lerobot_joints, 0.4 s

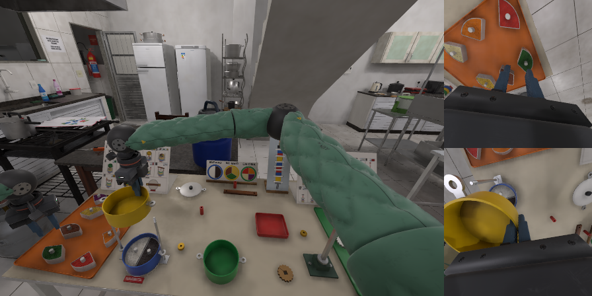R joints 98 13 -95 100 -83 85 16, 676 175 282, 0 -1 -100, 95 -32 0, 5. L joints 99 75 -109 113 85 -78 68, 677 499 170, 5 2 -100, -50 87 0, 32. Torso joints 692. Base. Camera 152 -12 701, 87 -20 -45, -22 -98 1
{"right_j1.pos": 98.3, "right_j2.pos": 12.7, "right_j3.pos": -95.4, "right_j4.pos": 100.3, "right_j5.pos": -83.4, "right_j6.pos": 85.0, "right_j7.pos": 15.7, "right_grip.pos": 4, "left_j1.pos": 99.0, "left_j2.pos": 75.0, "left_j3.pos": -108.8, "left_j4.pos": 112.6, "left_j5.pos": 84.6, "left_j6.pos": -78.0, "left_j7.pos": 67.7, "left_grip.pos": 29, "t1.pos": 692.3, "forward.pos": 0.0, "left.pos": 0.0, "turn_left.pos": 0.0}

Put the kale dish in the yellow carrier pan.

{"right_j1.pos": 97.9, "right_j2.pos": 12.6, "right_j3.pos": -95.5, "right_j4.pos": 100.9, "right_j5.pos": -83.4, "right_j6.pos": 84.7, "right_j7.pos": 16.5, "right_grip.pos": 0, "left_j1.pos": 92.7, "left_j2.pos": 74.5, "left_j3.pos": -109.6, "left_j4.pos": 105.3, "left_j5.pos": 85.0, "left_j6.pos": -73.0, "left_j7.pos": 66.4, "left_grip.pos": 29, "t1.pos": 692.4, "forward.pos": 0.0, "left.pos": 0.0, "turn_left.pos": 0.0}
